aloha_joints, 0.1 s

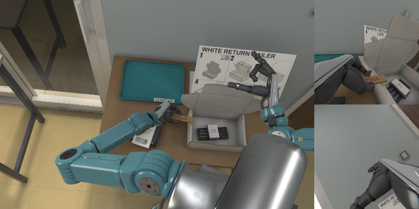R joints 144 8 -122 129 4 -69 -146, 419 127 1333, 27 96 -7, 93 -24 29, 72, tips 15 -12 123, 15 105 124, 6 44 75. L joints -25 58 -2 122 50 -18 62, 390 264 916, 22 -75 -63, -96 -29 1, 11, tips 16 -28 124, 15 -63 125, 7 -44 65. Torso joints 358. Base. Camera -115 207 1997, 43 14 -89, 41 -91 6
[-0.428, 1.014, -0.044, 2.121, 0.865, -0.320, 1.079, 0.11, 0.016, -0.028, 0.124, 0.015, -0.063, 0.125, 0.007, -0.044, 0.065, 2.512, 0.136, -2.122, 2.246, 0.066, -1.212, -2.554, 0.75, 0.015, -0.012, 0.123, 0.015, 0.105, 0.124, 0.006, 0.044, 0.075, 0.358, 0.000, 0.000, 0.000]

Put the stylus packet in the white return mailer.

[-0.361, 0.774, -0.070, 2.235, 0.637, -0.550, 1.123, 0.00, 0.017, -0.033, 0.123, 0.016, -0.058, 0.124, 0.007, -0.044, 0.066, 2.512, 0.136, -2.122, 2.244, 0.066, -1.211, -2.554, 0.74, 0.015, -0.012, 0.123, 0.015, 0.106, 0.124, 0.006, 0.044, 0.075, 0.358, 0.000, 0.000, 0.000]
